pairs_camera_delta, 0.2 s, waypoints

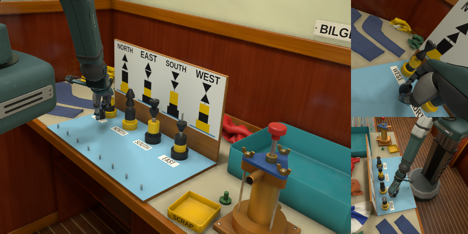R -265 -12 1249, -18 88 44, 29 -38 88, 15, tips 15 25 125, 15 65 125, 7 44 67. Camera 1400, 6 -91 -41

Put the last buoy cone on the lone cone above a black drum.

position x=+62 y=-6 z=-75 rotation rx=-0.7 ry=+3.1 rz=+1.7 grip=-14 thumb thumb_x=+0 thumb_y=+9 thumb_z=-2 index index_x=+1 index_y=-7 index_z=-2 middle middle_x=+0 middle_y=+0 middle_z=-2
